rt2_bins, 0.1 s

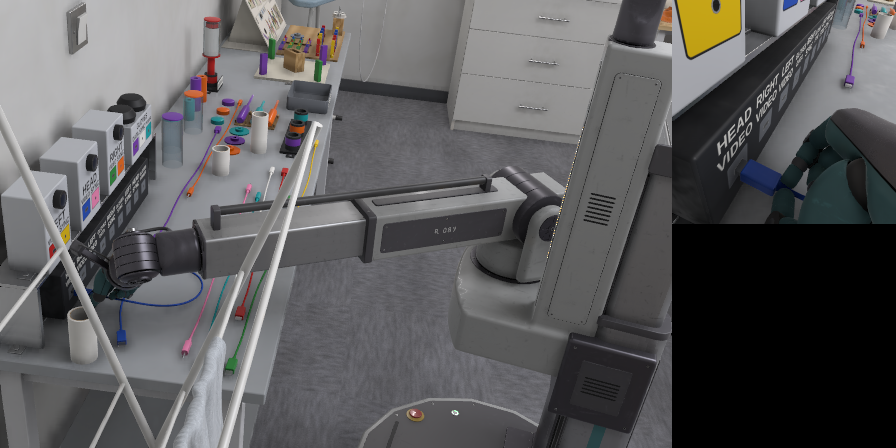R 758 403 26, 47 15 -87, 25 -97 -3, 0, tips 18 39 103, 19 56 103, 6 33 80, -8 30 73, -16 31 63. Base. Camera 61 1417 874, 22 -85 -48, -95 -30 10

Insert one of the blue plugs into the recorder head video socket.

0 128 128 129 128 128 128 254 128 128 128 128 128 128 128 128 127 128 128 127 128 128 127 128 128 128
